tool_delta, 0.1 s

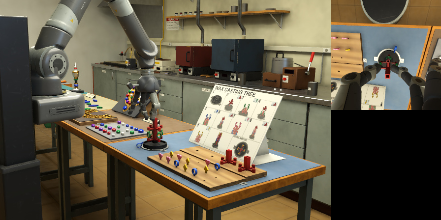R -68 342 1671, 5 100 -5, -55 7 83, 25, tips 0 -25 176, 30 119 162, 0 23 178, -30 121 160. Base. Camera 480, 0 19 98, 100 -1 0

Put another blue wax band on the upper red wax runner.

R507465486498501500501t500500500i500503497m500501500r500502498 B500500500
